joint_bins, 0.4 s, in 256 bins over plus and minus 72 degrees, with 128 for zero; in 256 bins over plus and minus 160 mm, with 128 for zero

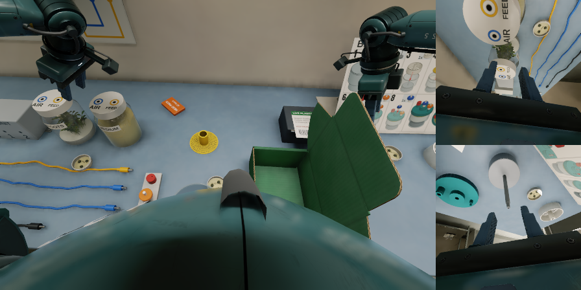R joints 103 37 -125 71 -82 92 -27, 513 -367 1033, -25 -36 -90, 83 -56 0, 45. L joints 114 57 -124 101 -104 90 -59, 481 409 1082, 9 47 -88, -98 20 0, 40. Torso joints 496. Base. Head 5 54. Camera 102 6 1414, 58 5 -81, 9 -100 0

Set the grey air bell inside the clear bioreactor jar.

121 129 127 128 125 121 129 103 128 128 128 128 128 128 128 94 128 128 128 128 128 128
